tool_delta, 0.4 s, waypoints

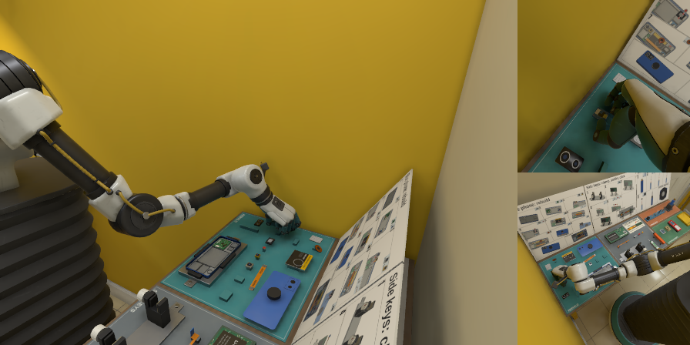R 80 511 790, 1 96 28, 95 8 -29, 15, tips 17 26 107, 17 69 108, 6 43 74, -10 40 66, -22 39 59. Base. Camera 521, 0 37 93, 100 -1 0

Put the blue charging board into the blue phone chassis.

R502500510498499501499t500500500i500500501m500500500r499500500l500500501 B500500500
